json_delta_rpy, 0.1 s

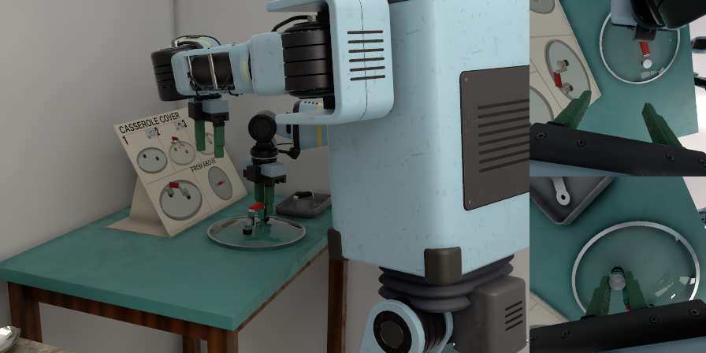R 533 -75 53, 1 -1 -100, -100 -3 -1, 23. L 562 65 217, 0 -1 -100, -99 10 -1, 80. Base. Camera -700 906 528, 76 -60 -24, -62 -78 0

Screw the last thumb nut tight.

{"right": {"position": {"x": 0.3, "y": -0.4, "z": 0.0}, "rotation": {"roll": 0.1, "pitch": -0.1, "yaw": -0.9}, "grip": 0.30}}
